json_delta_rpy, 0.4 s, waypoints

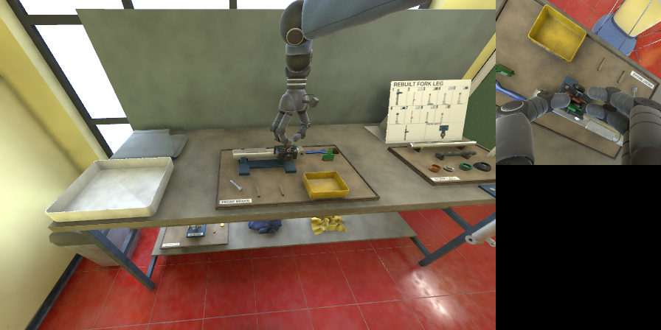R 686 -138 150, -24 -3 -97, -54 84 11, 26, tips 0 -25 159, 15 23 160, -15 24 160. Base. Camera 141 -1 485, 77 3 -64, 4 -100 0

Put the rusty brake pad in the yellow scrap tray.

{"arm": {"position": {"x": 1.4, "y": -0.6, "z": -31.9}, "rotation": {"roll": -0.1, "pitch": 0.0, "yaw": 0.2}, "thumb": {"thumb_x": 0.0, "thumb_y": -0.1, "thumb_z": 0.0}, "index": {"index_x": 0.0, "index_y": -0.1, "index_z": 0.1}, "middle": {"middle_x": 0.0, "middle_y": 0.4, "middle_z": 0.1}}, "base": {"forward": 0.0, "left": -0.1, "turn_left": 0.0}}
